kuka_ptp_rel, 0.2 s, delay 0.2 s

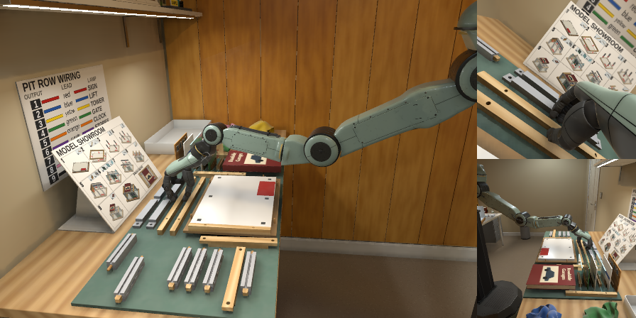R joints 0 53 45 10 -59 -15, 901 45 39, 6 1 -100, 97 22 6, 20, tips 19 37 149, 30 76 150, 8 76 150, -13 48 80. Torso joints 606. Base. Camera 313 970 581, 34 -87 -36, -93 -36 -3

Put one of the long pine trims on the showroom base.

PTP_REL {A1 0.06, A2 -1.02, A3 2.04, A4 -0.10, A5 -1.20, A6 0.17}
GRIP(23.4)
